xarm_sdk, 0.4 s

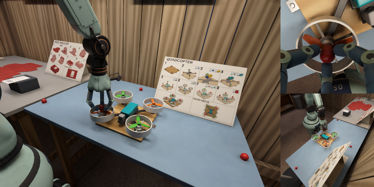R 274 -92 93, 1 0 -100, -83 -55 0, 25, tips 0 -21 146, 17 10 146, -18 10 146. Base. Camera -109 -419 406, 83 33 -45, 40 -92 7
arm.set_servo_cartesian([274.4, -92.3, 92.8, -179.7, -0.2, -56.4])
arm.set_gripper_position(147)
arm.move_thumb(0.0, -20.7, 145.8)
arm.move_index(17.2, 9.6, 145.8)
arm.move_middle(-17.9, 9.9, 145.6)
base.move(0.0, 0.0, 0.0)

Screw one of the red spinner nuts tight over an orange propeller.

arm.set_servo_cartesian([274.5, -92.2, 92.8, -180.3, -0.2, -6.8])
arm.set_gripper_position(149)
arm.move_thumb(0.0, -20.8, 145.8)
arm.move_index(17.0, 9.3, 145.6)
arm.move_middle(-17.7, 9.4, 145.7)
base.move(-0.1, -0.2, 0.0)
